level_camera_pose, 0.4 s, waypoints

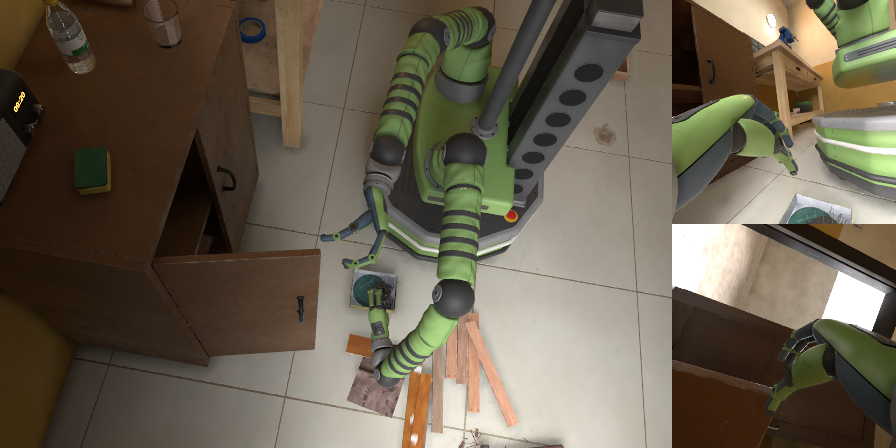R 60 1152 500, -78 17 -59, 58 -11 -80, 62, tips 15 2 145, 23 80 143, 6 79 143. L 228 1774 598, 11 59 80, 43 70 -58, 22, tips 15 -22 147, 23 -60 144, 6 -60 144. Camera 2010, 4 90 44, 100 -5 0
R515788375422517441558489420062t500500500i500500500m500500500 L557943399511559580543570442022t500500500i500500500m500500500

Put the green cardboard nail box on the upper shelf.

R508794370419507442558497419050t500507500i500495500m500495500 L561964404511573568510567426022
